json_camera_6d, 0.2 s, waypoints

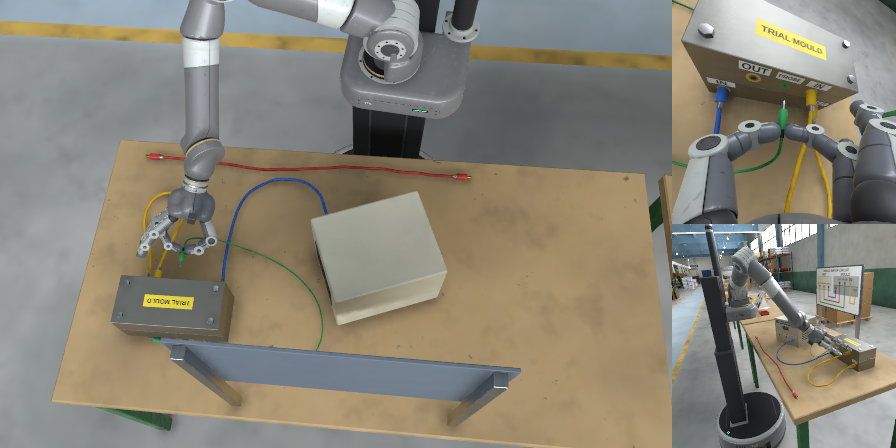R -385 68 1566, -27 88 39, -95 -18 -25, 4, tips 0 -16 159, 30 95 176, 0 11 161, -30 95 176. Base. Camera 2408, -3 -40 -91
{"arm": {"position": [-0.385, 0.068, 1.566], "rotation": [0.148, 0.436, -0.888, -0.952, -0.180, -0.247], "gripper": 0.004, "thumb": [0.000, -0.016, 0.159], "index": [0.030, 0.095, 0.176], "middle": [0.000, 0.011, 0.161], "ring": [-0.030, 0.095, 0.176]}, "base": [0.000, 0.000, 0.000]}

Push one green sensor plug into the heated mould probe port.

{"arm": {"position": [-0.391, 0.092, 1.571], "rotation": [0.148, 0.439, -0.886, -0.950, -0.186, -0.251], "gripper": 0.000, "thumb": [0.000, -0.002, 0.149], "index": [0.030, 0.094, 0.176], "middle": [0.000, -0.011, 0.146], "ring": [-0.030, 0.095, 0.176]}, "base": [0.000, 0.000, 0.001]}
